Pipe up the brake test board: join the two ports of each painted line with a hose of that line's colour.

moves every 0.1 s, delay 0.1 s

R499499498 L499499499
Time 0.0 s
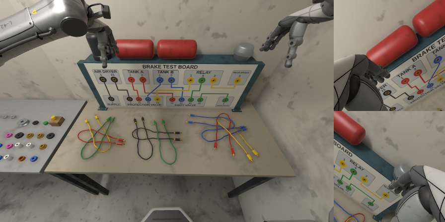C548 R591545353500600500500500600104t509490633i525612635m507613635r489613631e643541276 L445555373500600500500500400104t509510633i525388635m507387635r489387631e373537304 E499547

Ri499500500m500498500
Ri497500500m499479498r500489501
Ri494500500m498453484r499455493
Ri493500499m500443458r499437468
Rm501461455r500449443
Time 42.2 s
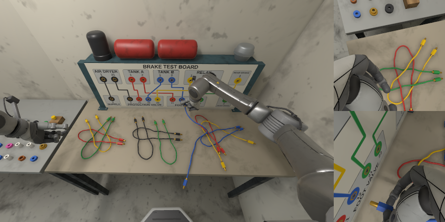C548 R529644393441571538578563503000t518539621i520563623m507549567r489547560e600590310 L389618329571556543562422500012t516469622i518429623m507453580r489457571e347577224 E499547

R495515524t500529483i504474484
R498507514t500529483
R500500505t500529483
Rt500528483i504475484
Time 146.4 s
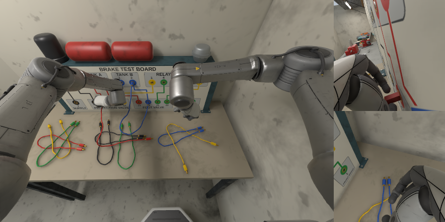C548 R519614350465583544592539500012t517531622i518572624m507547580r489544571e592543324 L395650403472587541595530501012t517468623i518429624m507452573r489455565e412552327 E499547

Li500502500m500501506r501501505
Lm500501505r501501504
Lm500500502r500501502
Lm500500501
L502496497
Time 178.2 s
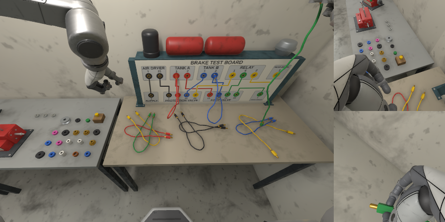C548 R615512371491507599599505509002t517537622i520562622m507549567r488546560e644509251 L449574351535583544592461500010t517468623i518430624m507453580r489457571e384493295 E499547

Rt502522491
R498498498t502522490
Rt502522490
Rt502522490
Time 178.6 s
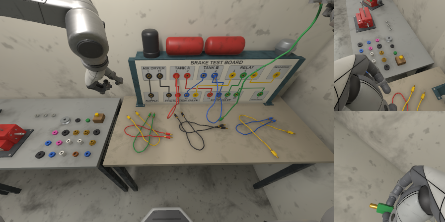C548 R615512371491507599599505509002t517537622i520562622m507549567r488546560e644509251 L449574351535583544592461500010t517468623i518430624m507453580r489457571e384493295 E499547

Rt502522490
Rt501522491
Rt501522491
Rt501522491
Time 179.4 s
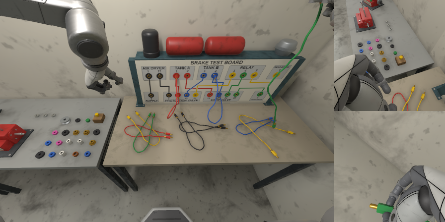C548 R615511371491507599599505509002t517537622i520562622m507549567r488546560e644509251 L449574351535583544592461500010t517468623i518430624m507453580r489457571e384493295 E499547

Rt501522491
Rt501522490
Rt501522490
Rt501522490
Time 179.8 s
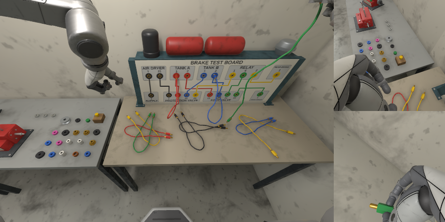C548 R615511371491507599599505509002t517537623i520562622m507549567r488546560e644509251 L449574351535583544592461500010t517468623i518430624m507453580r489457571e384493295 E499547

Rt501522491
Rt501522491
Rt501522490
Rt501522490
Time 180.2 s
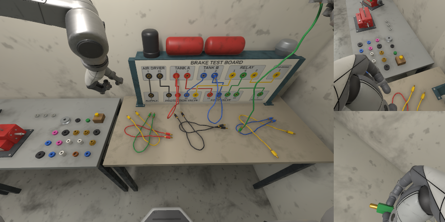C548 R615511371491507599599505509002t517537623i520562622m507549567r488546560e644509251 L449574351535583544592461500010t517468623i518430624m507453580r489457571e384493295 E499547

Rt501522490
Rt501522491
Rt501522491
Rt501522490
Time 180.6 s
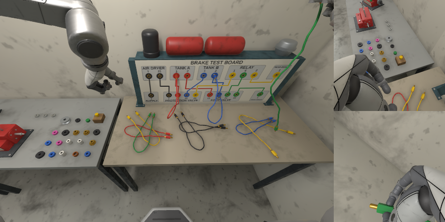C548 R615511371491507599599505509002t517537623i520562622m507549567r488546560e644509251 L449574351535583544592461500010t517468623i518430624m507453580r489457571e384493295 E499547

Rt501522490
Rt501522490
Rt500522491
Rt500522491
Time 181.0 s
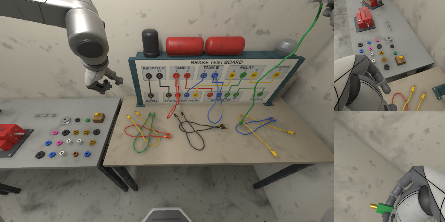C548 R615511371491507599599505509002t517537622i520562622m507549567r488546560e644509251 L449574351535583544592461500010t517468623i518430624m507453580r489457571e384493295 E499547

Rt500522490
Rt500522490
Rt500522490
Rt500522490
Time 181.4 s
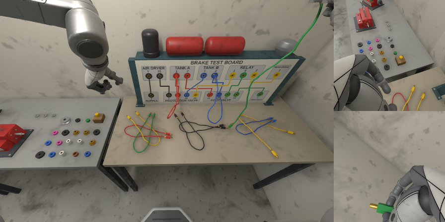C548 R615511371491507599599505509002t517537622i520562622m507549567r488546560e644509251 L449574351535583544592461500010t517468623i518430624m507453580r489457571e384493295 E499547

Rt500522490
Rt500522491
R499499497t500522491
R499499492t500522491
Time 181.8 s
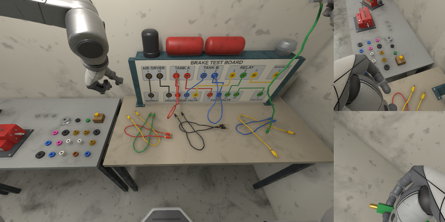C548 R615511371491507599599505509002t517537622i520562622m507549567r488546560e644509250 L449574351535583544592461500010t517468623i518430624m507453580r489457571e384493295 E499547

R499499486t500522490
R499498477t500522490
R499498472t500522490
R499499474t500522490
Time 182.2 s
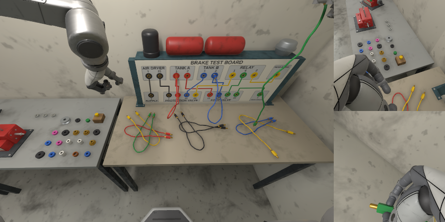C548 R615511364491507599599505509002t517537622i520562622m507549567r488546560e646511244 L449574351535583544592461500010t517468623i518430624m507453580r489457571e384493294 E499547

R499499481t500522490
R499499491t500520491i502484492
Rt499514495i501489496r500501500
Rt498510496i501492497
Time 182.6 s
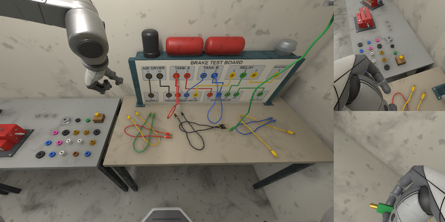C548 R615512358491507599599505509002t517537622i519562622m507549567r488546560e646512241 L449574352535583544592461500010t517468623i518430624m507453580r489457571e384493295 E499547

Rt498511496
Rt498511496
Rt498511496
Rt498511496
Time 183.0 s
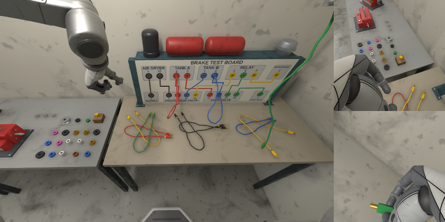C548 R615512358491507599599505509003t517536623i519562623m507549567r488547560e646512240 L449574352535583544592461500010t517468623i518430624m507453580r489457571e384493295 E499547

Rt498511496 B501498500
Rt498511496 B504489500
R499499499t497511496 B508476500
Rt497511495 B513462500
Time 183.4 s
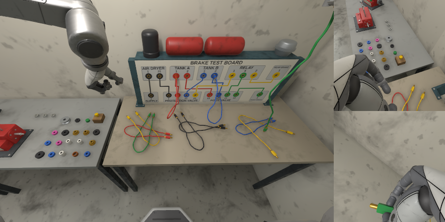C548 R615511358491507599599505509003t517536623i519562623m507549567r488547560e648512241 L449574352536583544592461500010t517468623i518430624m507453580r489457571e386493295 E499547

Rt497511495 B517452500
Rt497511496 B519444500
Rt497511496 B520440499
Rt497511496 B521440499
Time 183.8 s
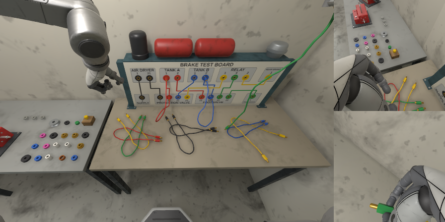C548 R616512359491507599599505509003t517536622i519562623m507549567r488547560e647512241 L449574352535583544592461500010t517468623i518430624m507453580r489457571e385493295 E499547

Rt497511496 B520443500
Rt497511496 B517449500
Rt497511496 B514458500
Rt497511496 B510471500
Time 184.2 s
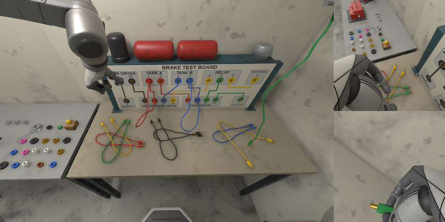C548 R615512358491507599599505509003t517536623i519562623m507549567r488547560e646512240 L448574351535583544592461500010t517468623i518430624m507453580r489457571e383493294 E499547

Rt496511496 B506484500
Rt496511496
Rt496511496
Rt496511496
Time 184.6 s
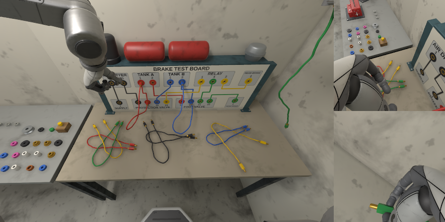C548 R614512358491507599599505509003t517536623i519562623m507549567r488547560e645512240 L448574351535583544592461500010t517468623i518430624m507453580r489457571e382493294 E499547

Rt496511496
Rt496511496
Rt496511496
Rt496511496
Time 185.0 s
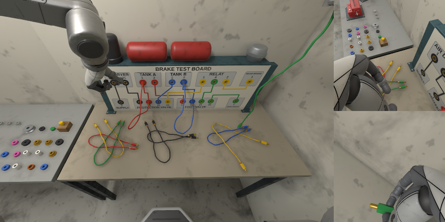C548 R615512358491507599599505509003t517536623i519562623m507549567r488547560e647512240 L449574352535583544592461500010t517468623i518430624m507453580r489457571e384493295 E499547

Rt496511496
Rt496511496
Rt496511496
Rt496511496
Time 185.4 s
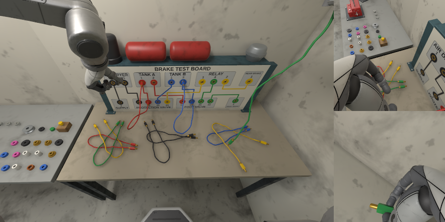C548 R615512358491507599599505509003t517536623i519562623m507549567r488547560e646512240 L449574352535583544592461500010t517468623i518430624m507453580r489457571e384493295 E499547

Rt496511496
Rt496511496
Rt496511496
Rt496511496
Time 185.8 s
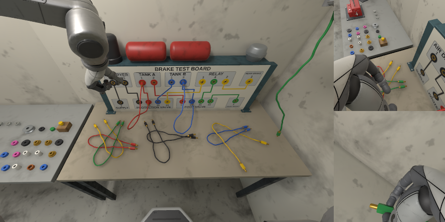C548 R615512358491507599599505509003t517536623i519562623m507549567r488547560e646512240 L449574352535583544592461500010t517468623i518430624m507453580r489457571e384493295 E499547

Rt496511496
Rt496511496
Rt496511496
Rt496511496
